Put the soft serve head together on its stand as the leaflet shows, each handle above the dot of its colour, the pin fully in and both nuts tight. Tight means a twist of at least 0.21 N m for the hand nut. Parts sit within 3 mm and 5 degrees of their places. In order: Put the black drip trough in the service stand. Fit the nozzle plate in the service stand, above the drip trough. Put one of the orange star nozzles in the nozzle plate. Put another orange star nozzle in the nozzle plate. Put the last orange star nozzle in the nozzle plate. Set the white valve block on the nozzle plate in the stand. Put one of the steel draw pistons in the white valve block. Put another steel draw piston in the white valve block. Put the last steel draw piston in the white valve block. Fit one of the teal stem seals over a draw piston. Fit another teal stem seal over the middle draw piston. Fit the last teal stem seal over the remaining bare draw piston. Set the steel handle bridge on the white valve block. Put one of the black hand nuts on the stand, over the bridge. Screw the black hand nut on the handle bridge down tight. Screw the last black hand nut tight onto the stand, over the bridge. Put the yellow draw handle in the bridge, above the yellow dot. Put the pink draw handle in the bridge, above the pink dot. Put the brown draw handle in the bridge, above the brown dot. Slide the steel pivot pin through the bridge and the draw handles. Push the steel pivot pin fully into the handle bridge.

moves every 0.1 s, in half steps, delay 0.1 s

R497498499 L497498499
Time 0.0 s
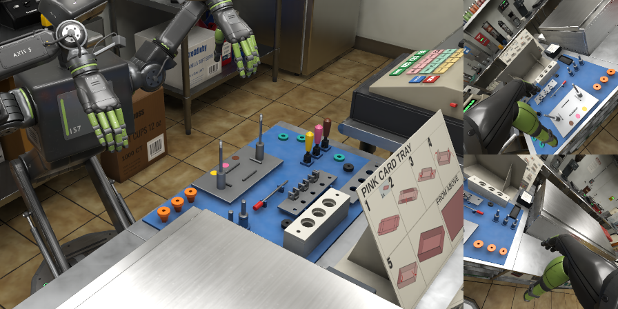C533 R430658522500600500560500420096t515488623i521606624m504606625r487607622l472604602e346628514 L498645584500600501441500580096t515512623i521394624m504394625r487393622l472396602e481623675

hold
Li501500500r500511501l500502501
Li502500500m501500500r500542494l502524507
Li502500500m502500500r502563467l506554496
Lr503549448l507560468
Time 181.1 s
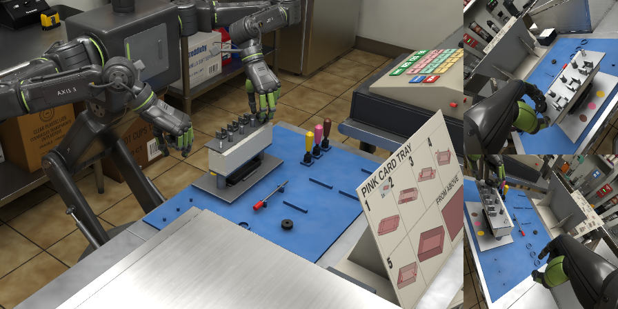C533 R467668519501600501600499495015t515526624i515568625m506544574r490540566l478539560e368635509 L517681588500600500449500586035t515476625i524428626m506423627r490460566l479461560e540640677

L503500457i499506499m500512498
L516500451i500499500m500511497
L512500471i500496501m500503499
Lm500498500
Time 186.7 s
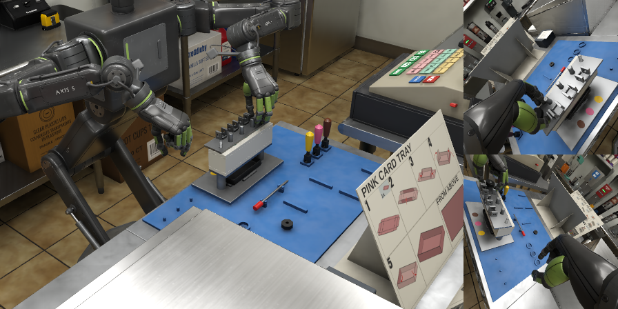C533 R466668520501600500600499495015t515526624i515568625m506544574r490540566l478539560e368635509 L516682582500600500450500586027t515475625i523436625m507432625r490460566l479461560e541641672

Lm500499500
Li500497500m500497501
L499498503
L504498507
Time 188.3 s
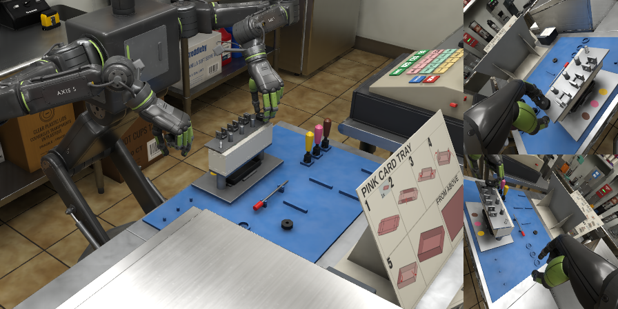C533 R467668520501600500600499495015t515526624i515568625m506544574r490540566l478539560e368636509 L519682589500600500449500586034t514475624i524422626m506429626r490460566l479461560e540641681

L466500498i499512498
L478500484i499510498m500508498
L503500457i499507498m500513496
L520498456i500499500m500512496
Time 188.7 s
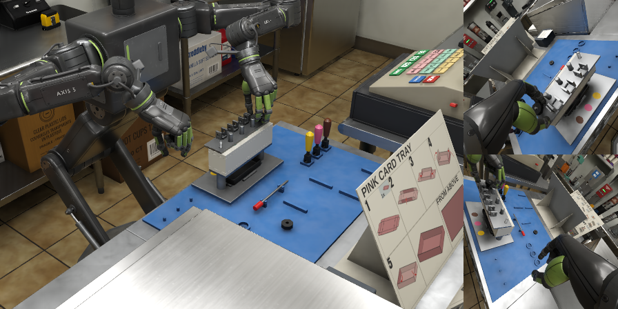C533 R466668520501600500600499495015t515526624i515568625m506544574r490540566l478539560e368636509 L515682585500600500450500586030t515476624i523435624m506427626r490460566l479461560e540640675

L523498487i500496501m500503499
L525500513i500495501m500498501
L530498522
L534498517t495496499m500497501
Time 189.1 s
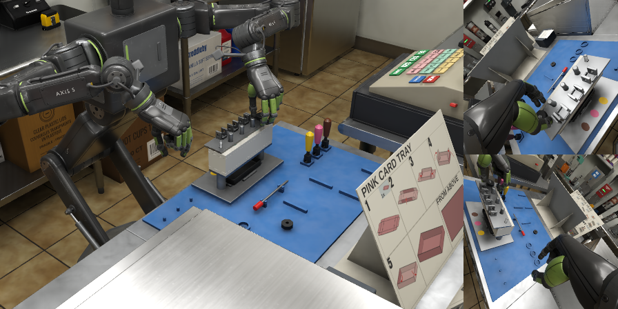C533 R466668519501600501600499495015t515526624i515568625m506544574r490540566l478539560e369636509 L519682583499600500450499587033t520480625i523432625m506433624r490460566l479461560e540641673

L541498504t493494499
L525498513t493490498
L492496542t496487498
L469498547t500493499e495490539
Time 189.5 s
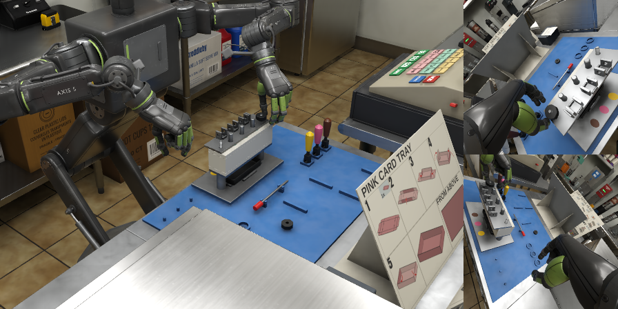C533 R467668520501600500600499495015t515526624i515568625m506544574r490540566l478539560e369636509 L525682586499600500450500586030t513476624i523431625m506430625r490460566l479461560e540642678

L465496521t502500500e500490506
L468498497t503503501
L465500490i501509499
L466500492i501511499
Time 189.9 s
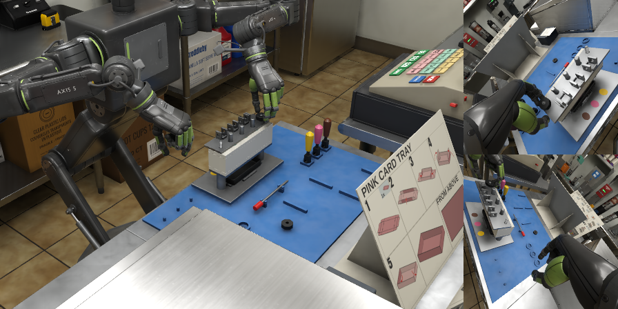C533 R467668520501600501600499495015t515526624i515568625m506544574r490540566l478539560e368634509 L519682589500600499449500586033t515474624i523422626m506429625r490460566l479461560e540640681

L465500496t500501500i500512498
L478500484i499511498m501508498
L503500457m501513498
L520500456i500499500m500512497
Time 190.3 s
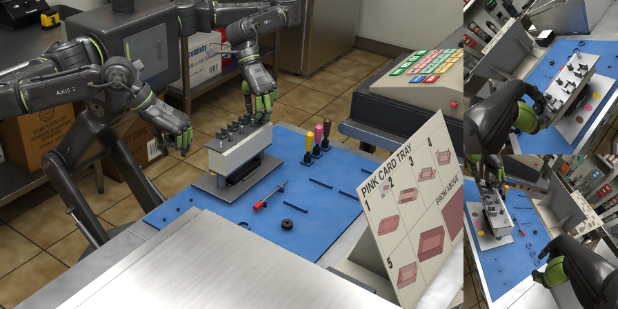C533 R466668520501600500600499495015t515526624i515568625m506544574r490540566l478539560e368635509 L515682585500600500450500586030t515476624i524436624m507427626r490460566l479461560e540640675

L523500487i500495501m500503499
L525498513m500498500
L530498522i500497501m500497501
L534498517t495496500
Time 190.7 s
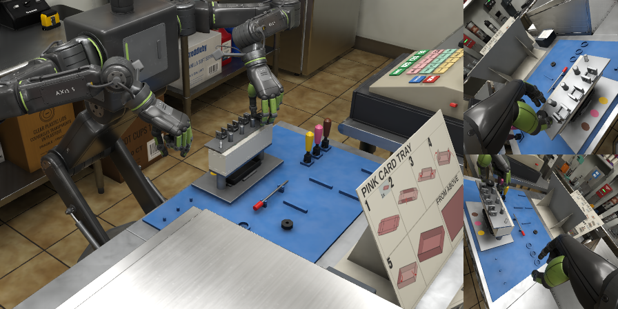C533 R466668519501600501600499495015t515526624i515568625m506544574r490540566l478539560e368635509 L519682583499600500450499587033t520480625i524432625m507432624r490460566l479461560e541641673

L540498507t493494499
L525498513t493490499
L492498540t496488498m500499500
L469498547t500493499e495492539
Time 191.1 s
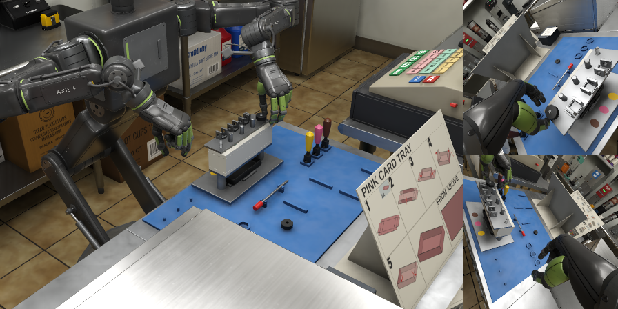C533 R467668520501600500600499495015t515526624i515568625m506544574r490540566l478539560e368635509 L525682586499600500450500586030t513476624i524431626m507431625r490460566l479461560e540642678

L465498521t502500500
L468498497t503503500
L467498489t502503501i500509499
L467498494i500512498
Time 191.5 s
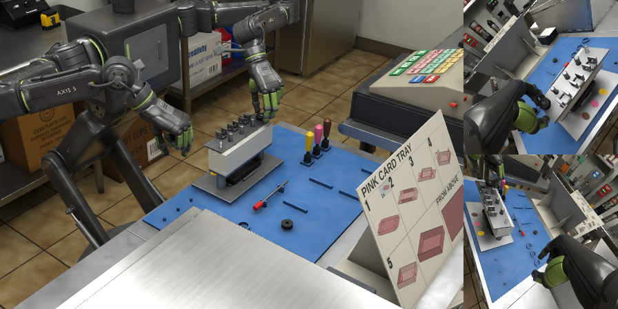C533 R467668520501600500600499495015t515526624i515568625m506544574r490540566l478539560e368635509 L519682589500600500449500586034t515475624i524422626m506429625r490460566l479461560e540641681

L466500498i499512498m500504500
L478500484i499511498m500509499
L502500458m500513498
L514500452i500499500m500512497
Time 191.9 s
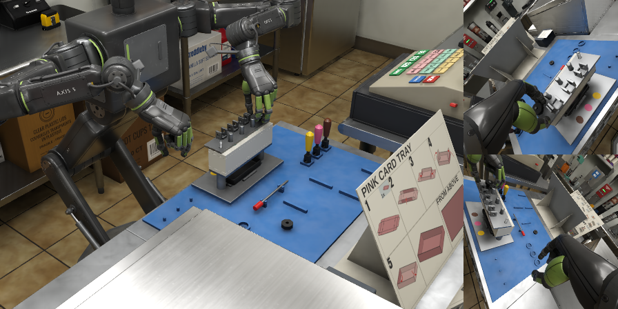C533 R466668520501600500600499495015t515526624i515568625m506544574r490540566l478539560e368635509 L515682585500600500450500586030t515476625i524435624m506427627r490460566l479461560e540640675

L512500471i500496501m500503499
Li500495501m500498500
Lt501499499
hold
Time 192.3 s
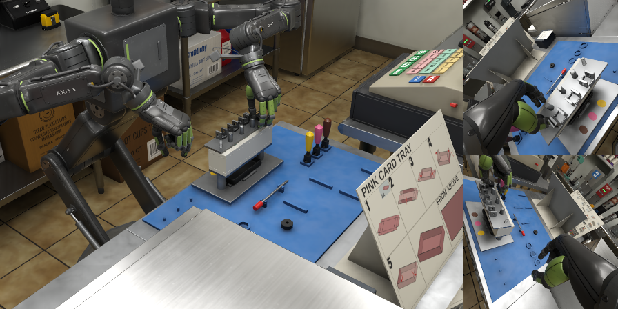C533 R467668519501600501600499495015t515526624i515568625m506544574r490540566l478539560e368635509 L517682580499600500450499586030t514477625i524432625m506432625r490460566l479461560e540641669

L504498507m500499500
L512498517
L520496523t500499500
L528498523
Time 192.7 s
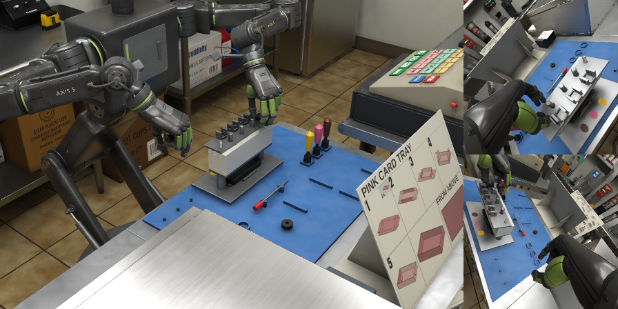C533 R466668519501600501600499495015t515526624i515568625m506544574r490540566l478539560e368635509 L518682582499600500450500587030t519476624i524431625m506431625r490460566l479461560e541641671

L536498516t494498500
L542498506t491495499
L526500515t491490498
L492498542t495488498
